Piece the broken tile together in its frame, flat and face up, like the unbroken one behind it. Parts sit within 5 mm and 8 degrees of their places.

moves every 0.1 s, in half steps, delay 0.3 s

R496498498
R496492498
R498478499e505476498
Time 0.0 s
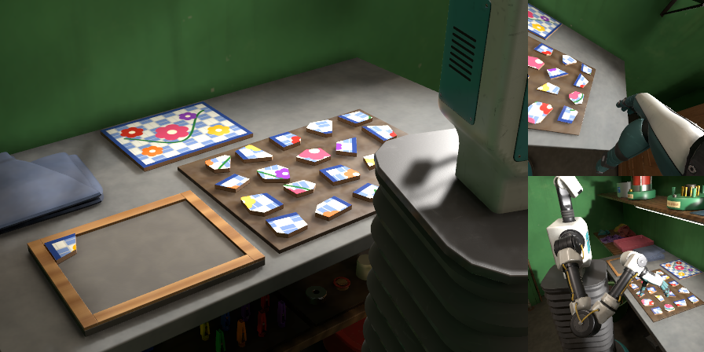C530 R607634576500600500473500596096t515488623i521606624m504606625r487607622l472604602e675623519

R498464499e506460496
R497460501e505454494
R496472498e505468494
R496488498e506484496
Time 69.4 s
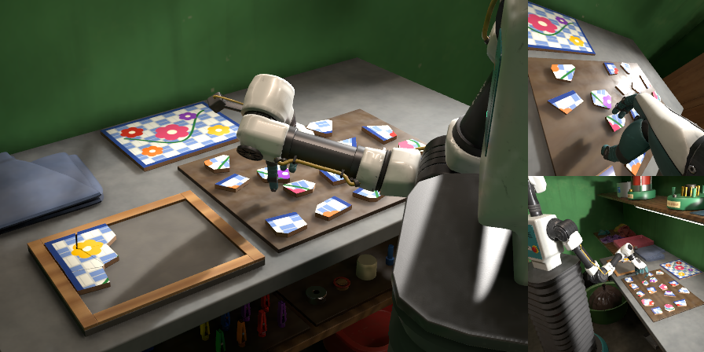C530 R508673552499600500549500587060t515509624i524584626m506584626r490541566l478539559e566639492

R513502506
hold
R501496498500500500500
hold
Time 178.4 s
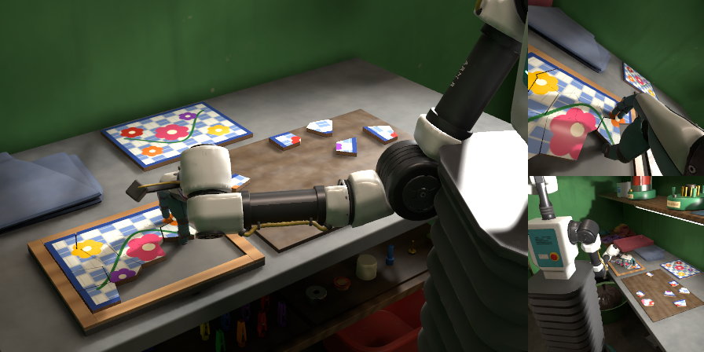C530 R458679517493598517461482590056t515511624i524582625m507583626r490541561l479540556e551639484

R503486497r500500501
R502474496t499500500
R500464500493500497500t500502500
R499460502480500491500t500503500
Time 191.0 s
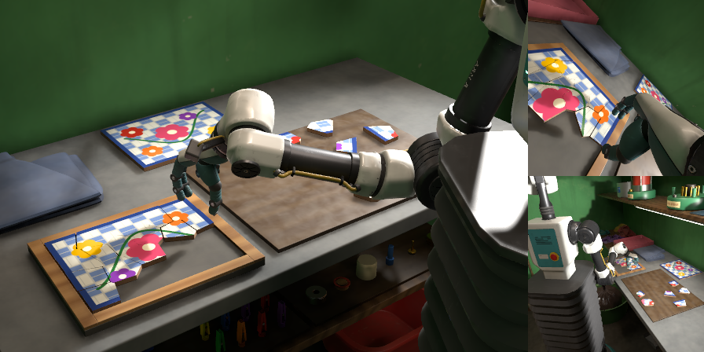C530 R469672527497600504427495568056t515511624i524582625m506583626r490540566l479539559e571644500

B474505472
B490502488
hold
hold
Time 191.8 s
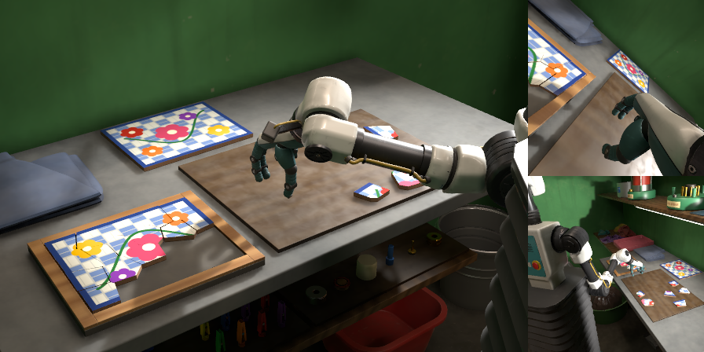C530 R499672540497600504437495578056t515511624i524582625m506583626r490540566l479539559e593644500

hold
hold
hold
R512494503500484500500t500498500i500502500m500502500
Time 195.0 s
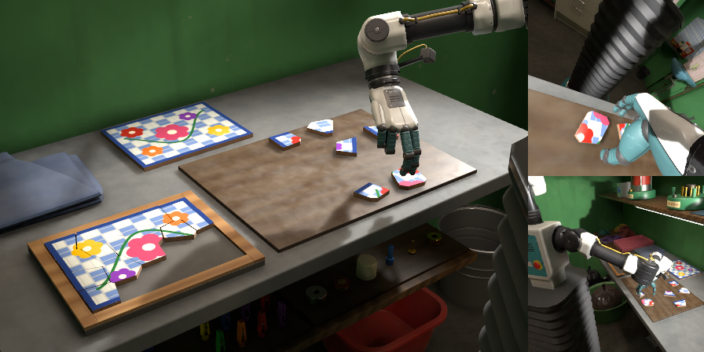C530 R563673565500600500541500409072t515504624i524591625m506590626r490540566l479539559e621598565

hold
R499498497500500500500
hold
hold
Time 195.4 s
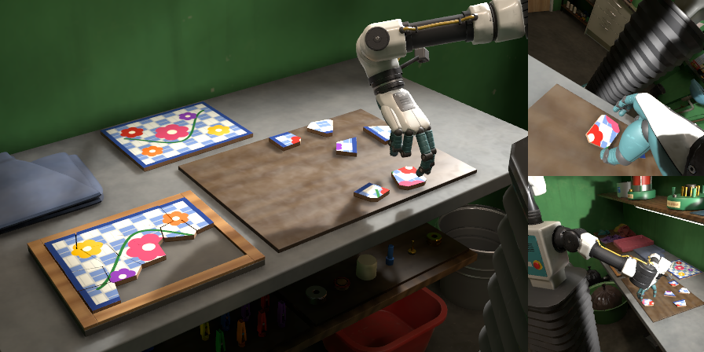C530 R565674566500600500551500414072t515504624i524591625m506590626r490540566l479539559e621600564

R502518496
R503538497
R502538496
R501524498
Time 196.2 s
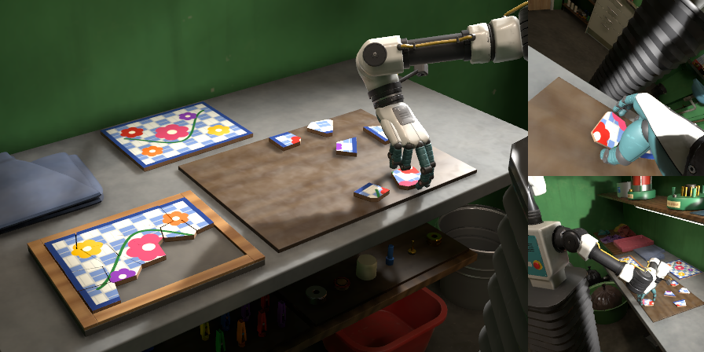C530 R566682566500600500551500414072t515504624i524591625m506590626r490540566l479539559e620609559

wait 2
Rt500508500i500494500m500494500
Rt500514500i500488500m500488500
Ri500488500m500488500
Rt500501500i499500500m500501500
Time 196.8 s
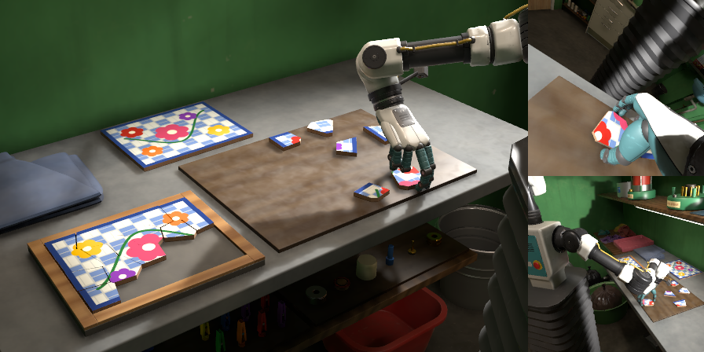C530 R566682566500600500551500414070t515505624i524590625m506590625r490540566l479539559e620609559

Rt501507500i499499500m500500499r500500499
Rt501511500i499498500m500499499r500500497l500500498
R499496497i500496500l501500497
R499492497i500495500m500496500r500500497
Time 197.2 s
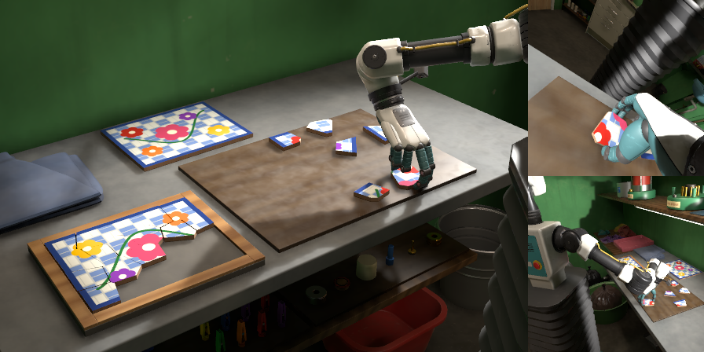C530 R566682566500600500551500414061t515510624i523586625m506585625r490540566l479539559e620609559

R499486497i500494500r500500497l501501497
R499476497r500500497
R501468498r500500497l500500498
R501464498r500500497l500500498
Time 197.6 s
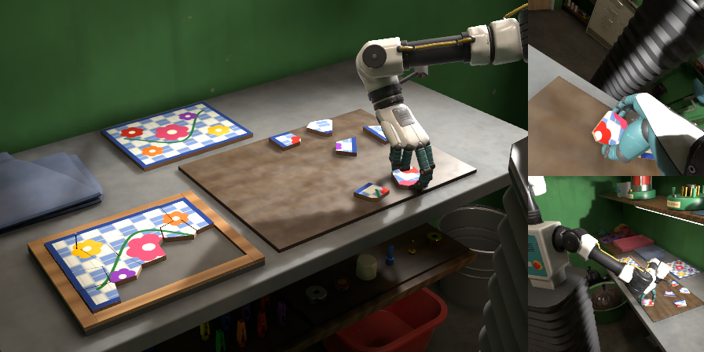C530 R566681565500600500550500414060t515511625i524586626m506585625r491540562l480539555e620608560

R501466498
R499476497
Rr499501498l500501499
hold
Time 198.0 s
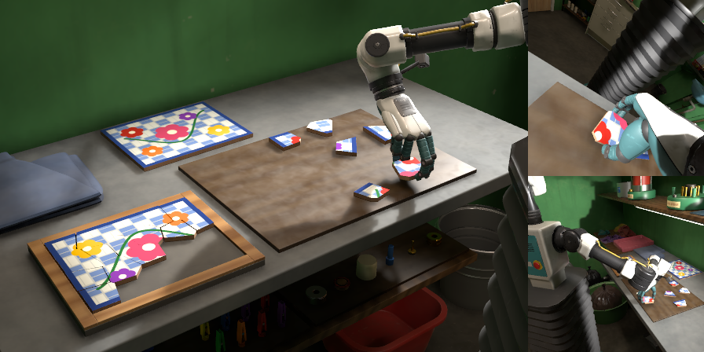C530 R566675566500600500551500414060t515511625i524586626m506585625r491540559l479539553e621600564

hold
Rr500501499l500501499
R495496496500502500500
R474490484500512500500
R447486467498524499500r500502499
R414486448496536498500
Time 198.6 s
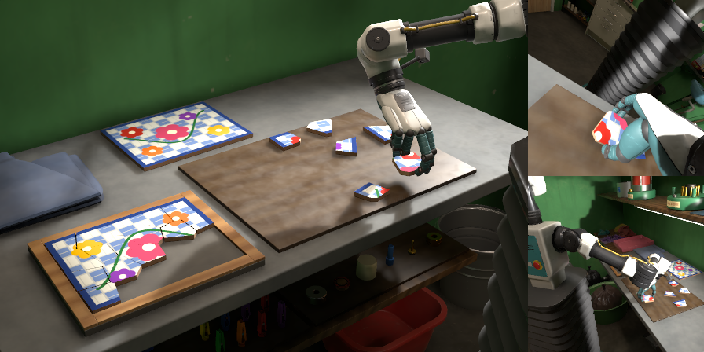C530 R565674565500600500550500413060t515511625i524586626m506585625r490541557l478541551e621600564

R392490437496546498500
R383492433496550498500
R381492432497552501500
R381494432497552501500
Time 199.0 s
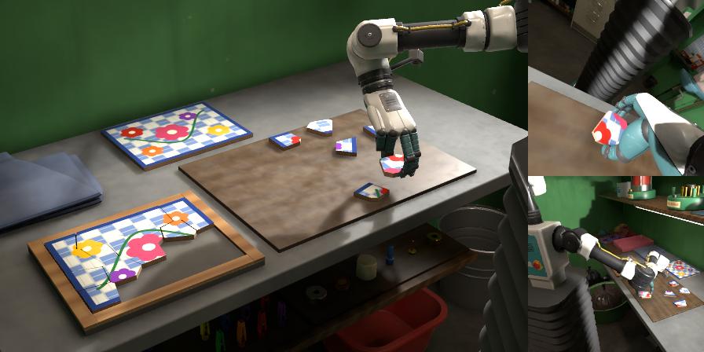C530 R552672558501600498532498405060t515511625i524586626m506585625r490543556l478541551e613611558

R383496433497552501500
R383498433497552503500
R384498431497552503500
R382498430497552503500
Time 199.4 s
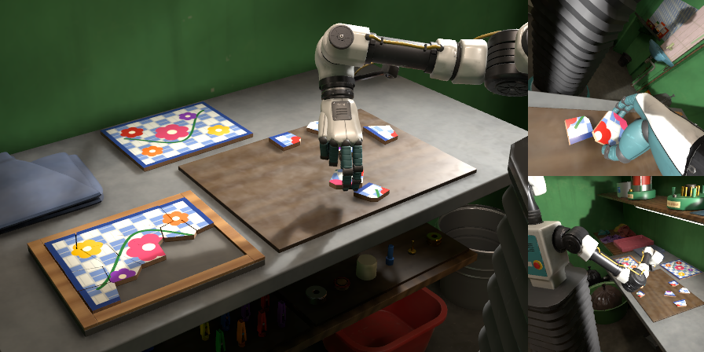C530 R527672544500600495495495400060t515511625i524586626m506585625r490543556l478541551e599623546

R383498433497552503500
R385500434498552505500
R386502432498552505500
R386504432498552505500
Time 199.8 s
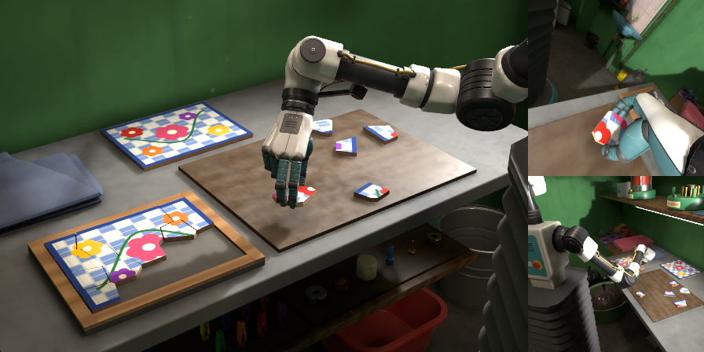C530 R503672529498600492459492409060t515511625i524586626m506585625r490543556l478541551e584630530

R389504435500552504500
R403504443500546504500
R421506452500536504500
R447508467502526505500
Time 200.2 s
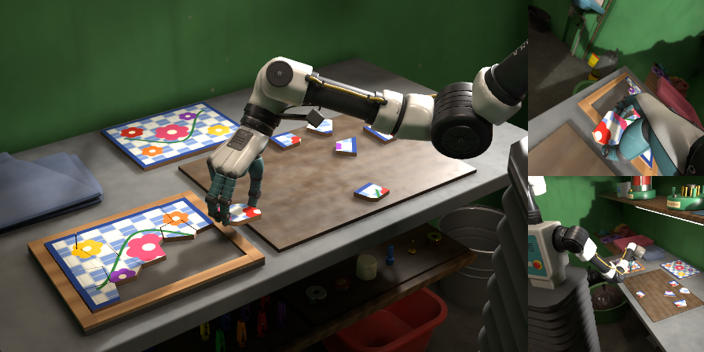C530 R478673515492599491429488430060t515511625i524586626m506585625r490543556l478541551e571631512

R467508481503518503500
R486504492
hold
hold
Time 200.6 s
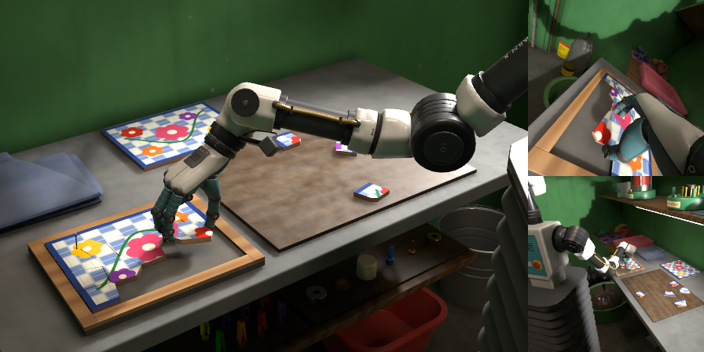C530 R463674506489599493415486449060t515511625i524586626m506585625r490543556l478541551e564628501

hold
R503498499
R504500500
R507506499
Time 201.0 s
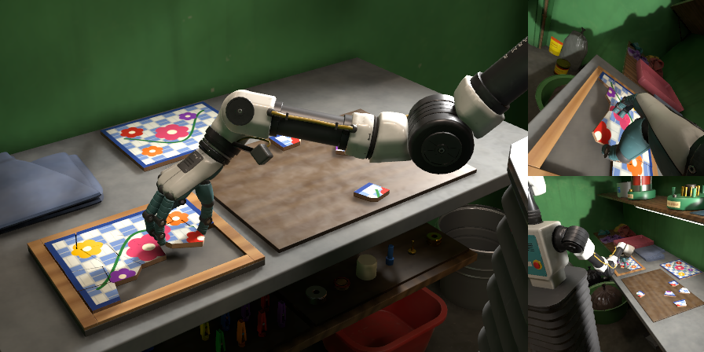C530 R461675505488599494414486451060t515511625i524586626m506585625r490543556l478541551e563628501

R508510497499500502500
R503514497
R503512499
R501508498
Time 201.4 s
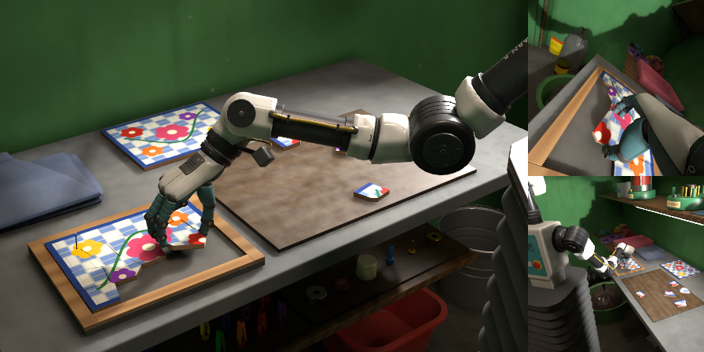C530 R462677505488599493414486451060t515511625i524586626m506585625r490543556l478541551e564629501

R501504498
hold
R499498497
R496498500
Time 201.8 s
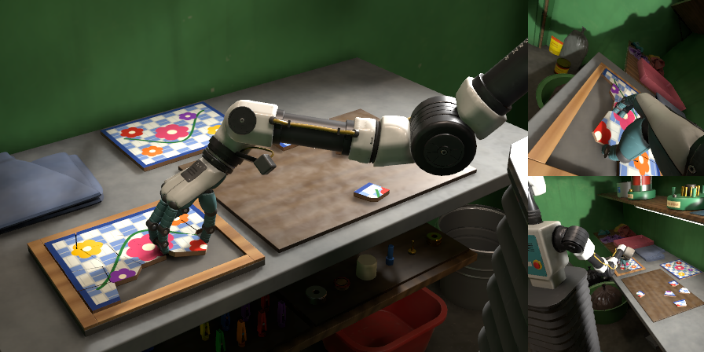C530 R462679505487599493414486451060t515510625i524586626m506585625r490543556l478541551e564629501

hold
hold
hold
Rt499507500i500496500m500497500
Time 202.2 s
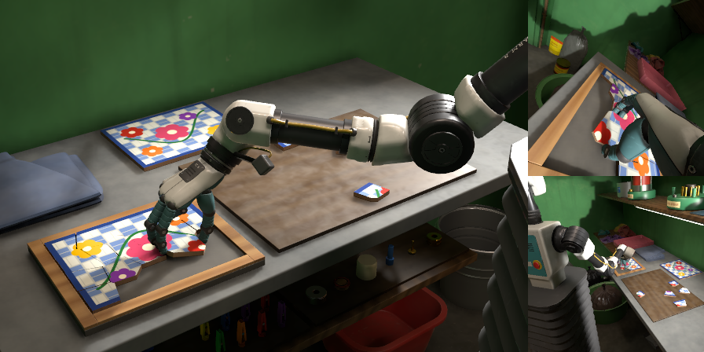C530 R461679505488599493414486451060t515510625i524586626m506585625r490543556l478541551e563628501

Rt500502500i500499500m500499500
R503500499t500499500i500501500m500501500
Rt500497500i500503500m500503500
Rt500496500i500503500m500503500
hold
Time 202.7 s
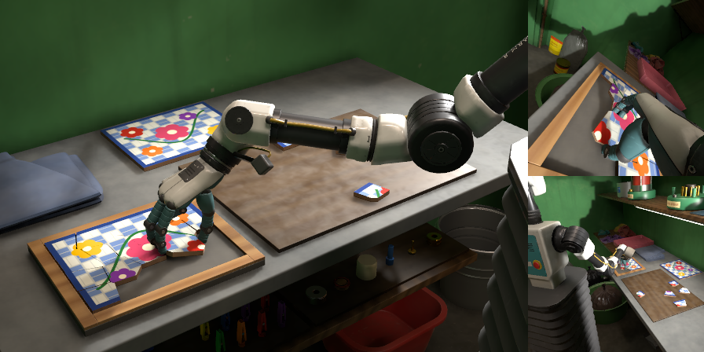C530 R461679506487599493414486451062t516510625i524587626m506586626r490543556l478541551e563628501

Ri500499500
Rt500495500i500499500
hold
Rt499495500
Rt499495500
R503496499t499495500
R503492499t499495500
R503482499
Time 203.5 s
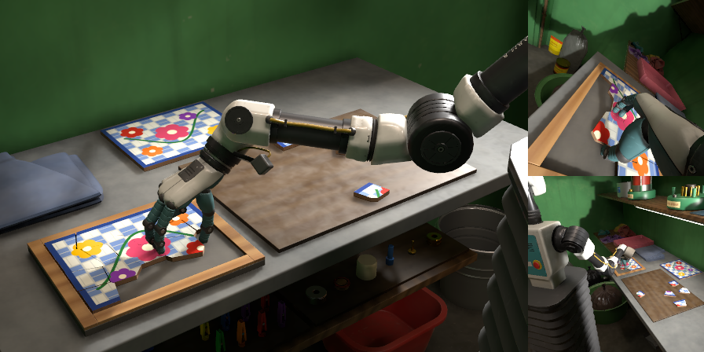C530 R461679506487599493414486451066t516507625i524588626m506589626r490543556l478541551e563628501

R502470496501500498500t500500499r500500503l500500502
R500462496505500489500t500501500r500499504l500499503
R498460495509500484500t500502500r500498507l501498506
R498470495508500488500
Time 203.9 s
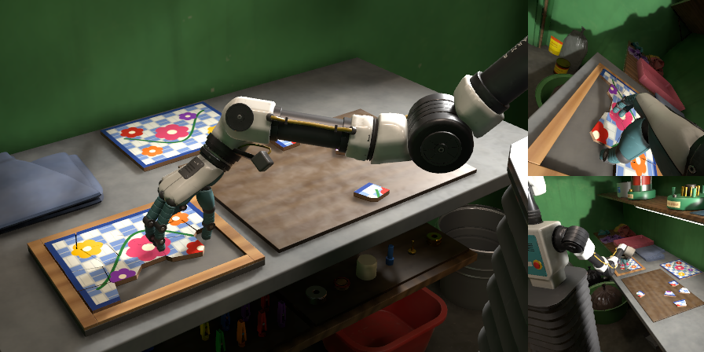C530 R461676506489599494414487451070t515503624i524588626m506589626r490543558l478541552e563628501

Rr500501503l500500503
R503494499501500498500r500500502l500500502
Rr500500502l500500502
hold
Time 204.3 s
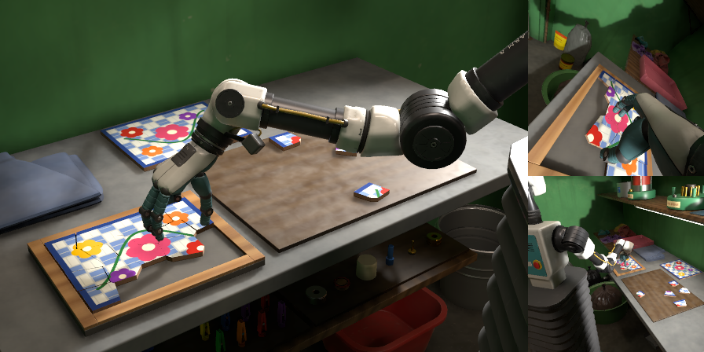C530 R461671505496600498413495451069t515505625i524588626m506589626r490541563l479539557e559625499

R510494511500502500500t500501500m500499500r500499501
R523490537500508500500t500505500i499497500m500497499r500499499l500500499
R540490568500514500500t500501500i500499500m500499500r500499501l500500501
R556490595500518500500t500505500i500497500m500497500r500500499l500500499
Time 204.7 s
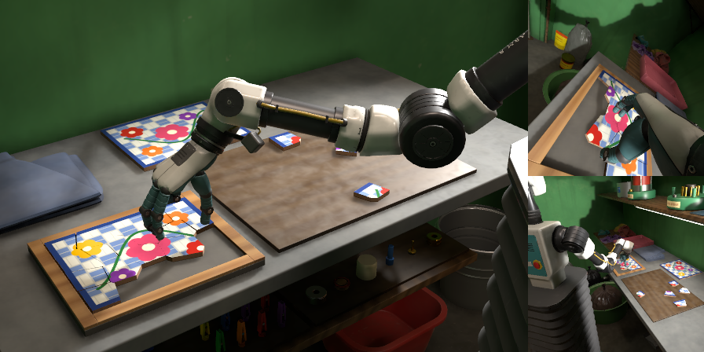C530 R462671507496600498413496452068t515505625i524588626m506588626r490541565l479539559e560625500

R565492610501520498500t500501500i500499500m500499500r500500501l500500501
R569494616501522498500t500505500i500497500m500497500r500500499l501500499
R569496616501524498500t500499500i500500499m500501500r500500501l501500501
R570496614501524498500i500501500m500501500
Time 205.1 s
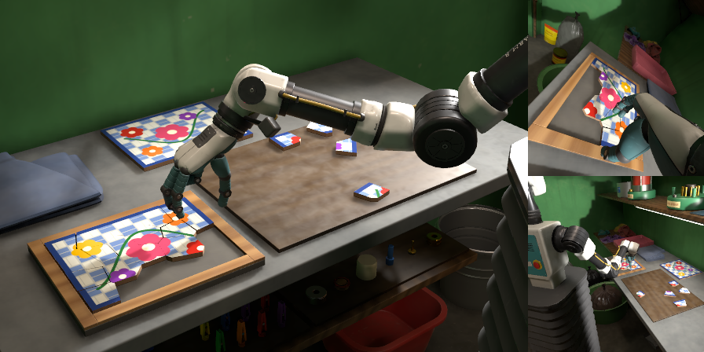C530 R472670525497600499408496462062t515509625i524586626m506586625r490540565l478539559e570630512

R568496613501522498500i500501500m500501500
R567496615500522500500
R566498613500522500500
R568498613501522498500
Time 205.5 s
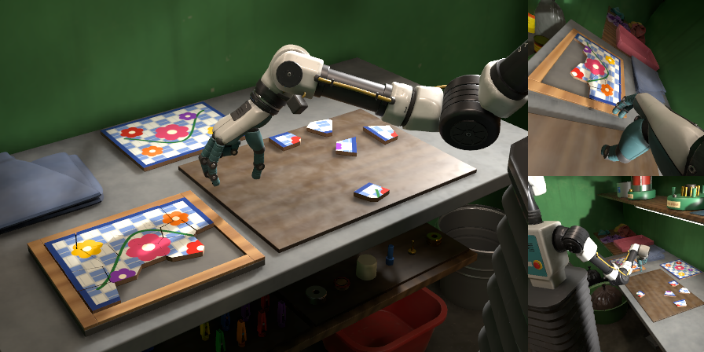C530 R486670550498600499402498478063t515509625i524586625m506586625r490540566l479539560e585630530

R567500615501522498500
R568500613501522498500
R569502616501522498500
R567502615501524498500
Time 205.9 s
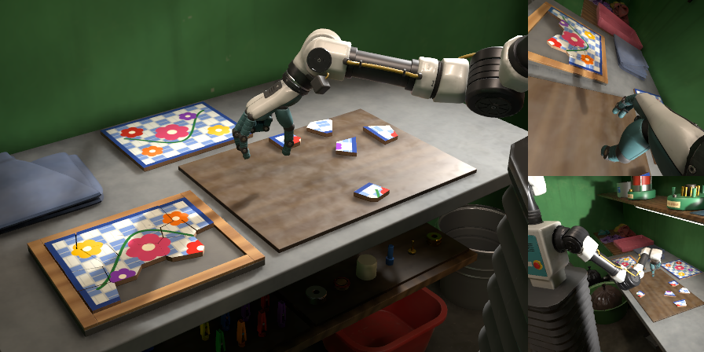C530 R499670575498600500400498494063t515508625i524586625m506586625r490540566l479539560e598622546

R567502615501524498500
R566504613500522500500
R563504605502520501500
R552504589503518499500
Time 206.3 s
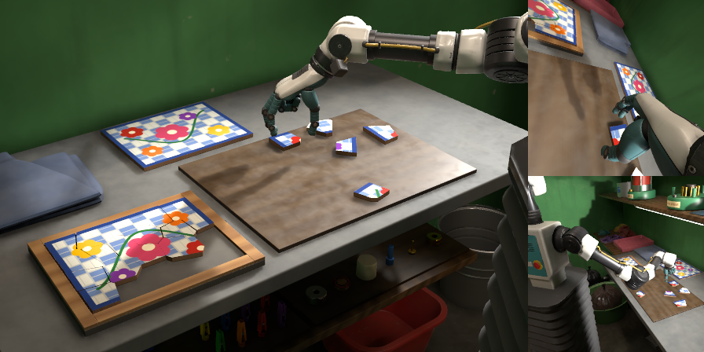C530 R513671600500600500401500511063t515508625i524586625m506586625r490540566l479539560e605612556

R541506566501514498500
R528506541501508498500
R517504521501504498500
hold
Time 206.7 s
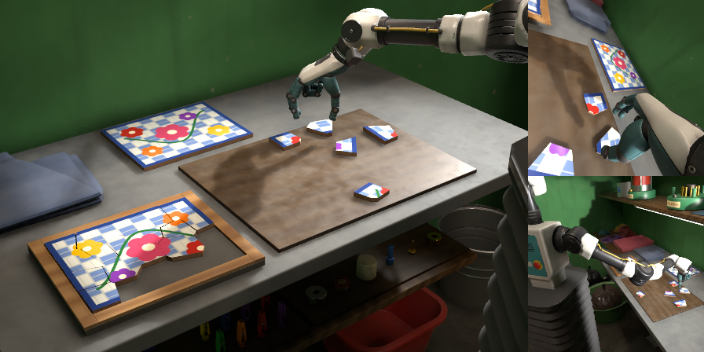C530 R525674620500600500403500524063t515508625i524586625m506586625r490540566l479539560e604607560

hold
hold
R502496496
hold
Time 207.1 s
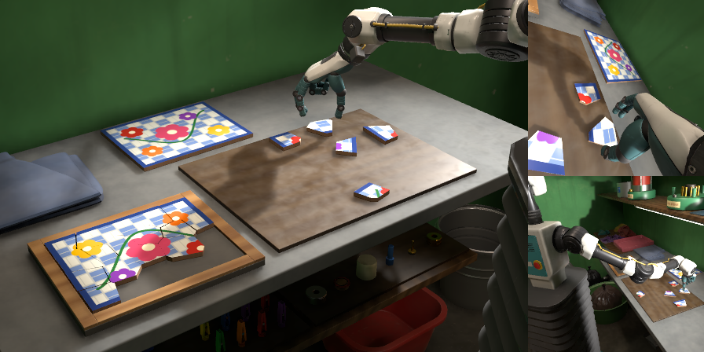C530 R526674623500600500403500525063t515508625i524586625m506586625r490540566l479539560e602607560

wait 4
R502494495
hold
hold
hold
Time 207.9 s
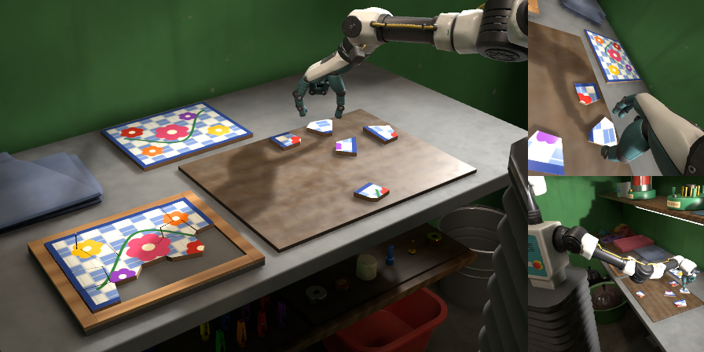C530 R526674622500600500403500525063t515508625i524586625m506586625r490540566l479539560e602607560

R500514500
R500534500
R500538496
R502524496
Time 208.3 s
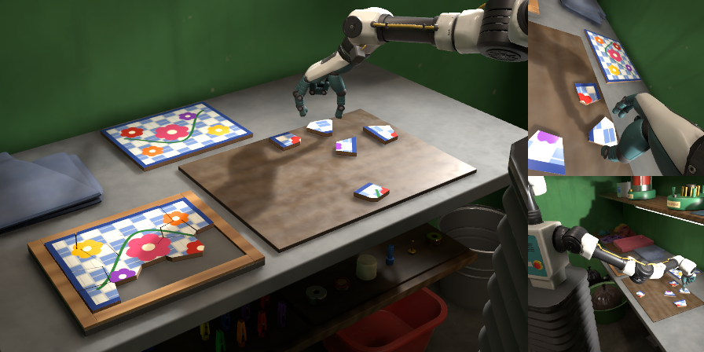C530 R526677623500600500403500525063t515508625i524586625m506586625r490540566l479539560e601607559

R502510496
R502500495
hold
hold
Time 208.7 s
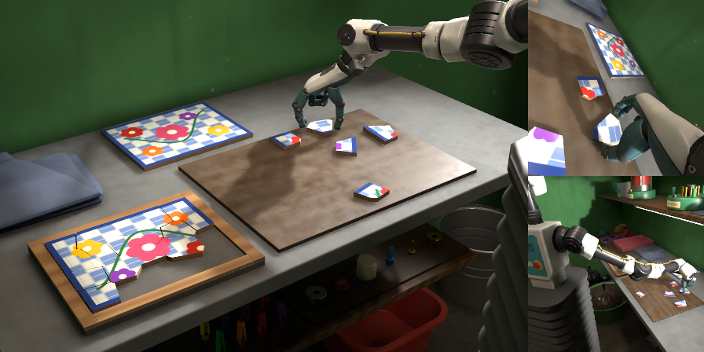C530 R526682623500600500403500525063t515508625i524586625m506586625r490540566l479539560e594608556

hold
R502494495
hold
R503494493
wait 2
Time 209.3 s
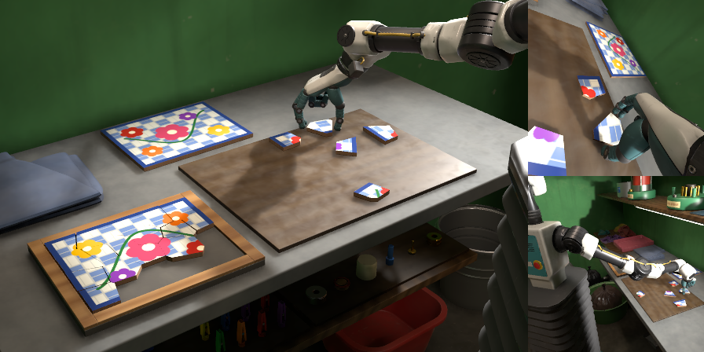C530 R526682623500600500403500525063t515508625i524586625m506586625r490540566l479539560e594609556

hold
Rt500505500i500494500m500494500
Rt500511500i500488500m500488500
Rt500511500i500488500m500488500
Rt500505500i499500500m500495500
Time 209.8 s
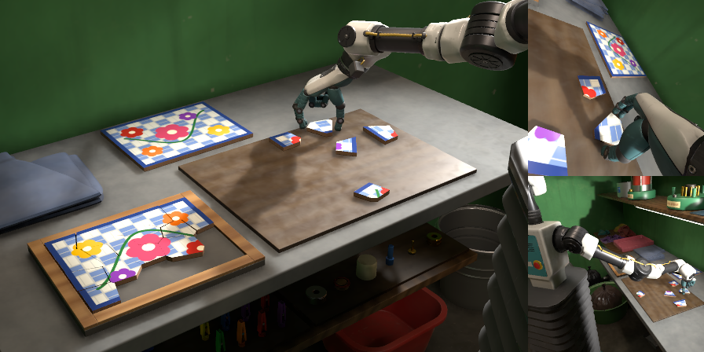C530 R526682623500600500403500525061t515509625i524584625m506585625r490540566l479539560e595609557

Rt500502499i499499499m500500499
Rt501508499i500497500m500499499r500500498l500500498
R502494495t500509499i500495500m500497499r500500497
R502488495i500494500m500496499l500500497
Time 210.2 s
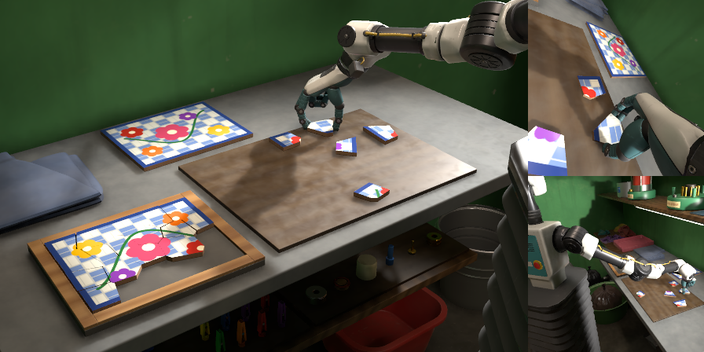C530 R526682623500600500403500525051t515513625i524579626m506577626r490540566l479539560e595609557

R502482495t500509499m500495499r500500497
R502474495t501509499r500500497l501500498
R502468496l501501498
R502462496r500500497l501501498
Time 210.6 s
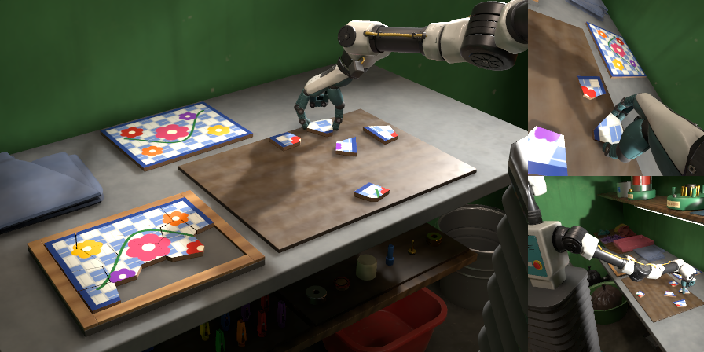C530 R526681623500600500403500525050t515514624i524579626m506578625r491540563l479539557e596609557

R502464495l500500498
R502474495r499500497l500500498
hold
Rr500501498l500501498
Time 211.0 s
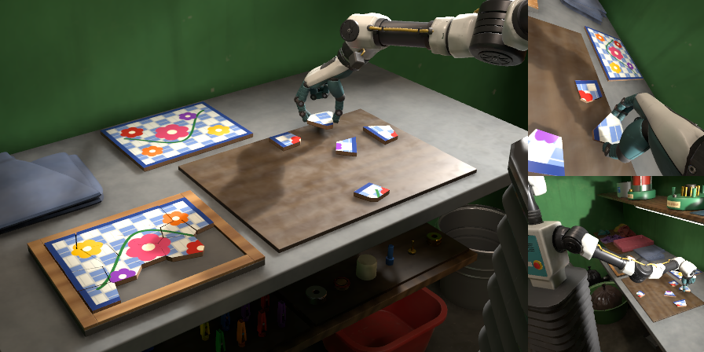C530 R526676623500600500403500525049t515514624i524579626m506577625r491540560l479540555e601607559

hold
hold
Rr499501499l500501499
hold
R503496499
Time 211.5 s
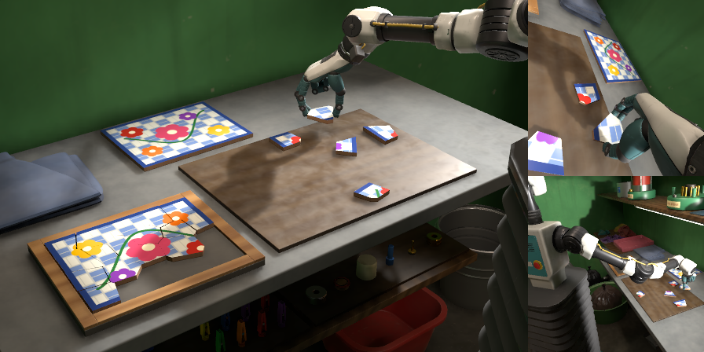C530 R526674623500600500403500525049t515514624i524579626m506577625r490541556l478542551e602607560

Rr500502499
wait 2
R489490471
R473484442501498503500
R455484410501496503500
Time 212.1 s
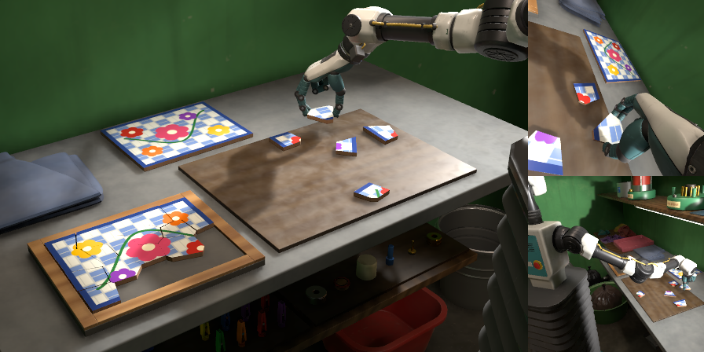C530 R526674623500600500403500525049t515514624i524579626m506577625r490543556l478542551e601607560

R442486389500494504500
R433490374500494504500
R432492371502496505500
R432494371500496504500
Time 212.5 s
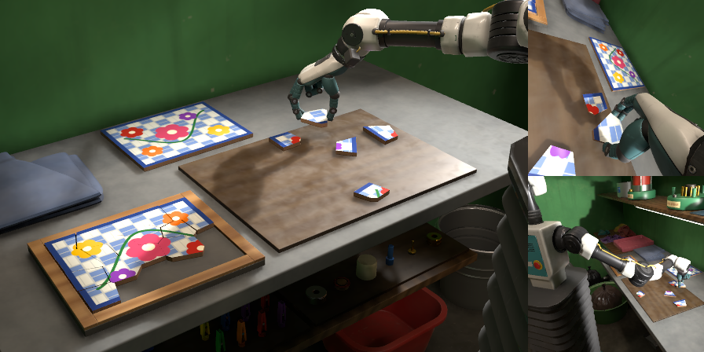C530 R517672607498600501403498523049t515514624i524579626m506577625r490543556l478542551e608611558

R433494376500494504500
R432496373500494504500
R433496376500494504500
R435496377500494504500
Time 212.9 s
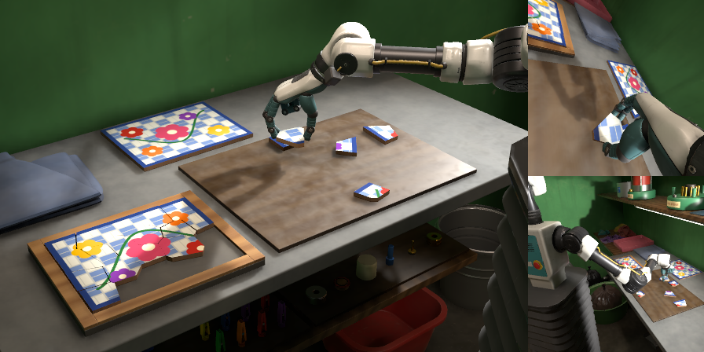C530 R505671584496600501402495520049t515514624i524579626m506577625r490543556l478542551e605623547

R435498377500494504500
R435498377500494504500
R435498377502494505500
R435498377502494505500
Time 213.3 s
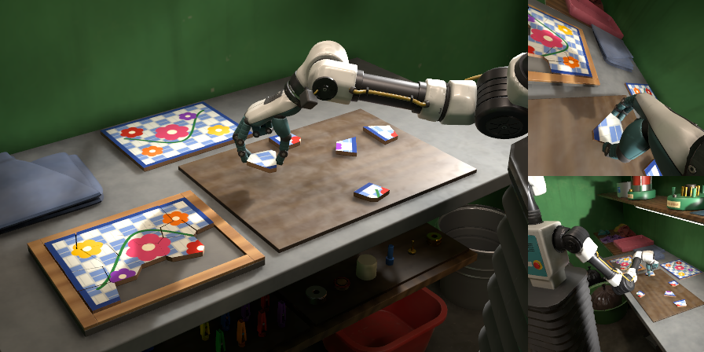C530 R489671554492600501401492515049t515514624i524579626m506577625r490543556l478542551e593635527

R436500377500496504500
R435500375500496504500
R436502377500494504500
R435502375500494504500
